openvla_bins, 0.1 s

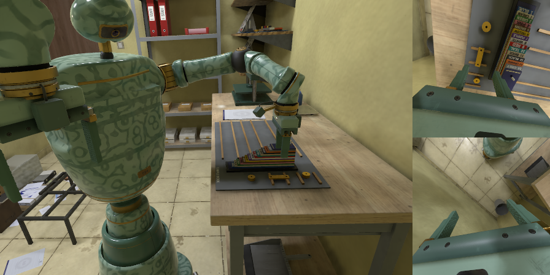R -223 51 361, 5 92 40, 56 -35 75, 110. L 239 37 755, 4 91 41, 3 -41 91, 54. Base. Camera 463, -5 -92 -40

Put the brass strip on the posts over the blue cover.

128 128 128 128 128 128 255 128 140 132 128 128 128 125 128 128 128
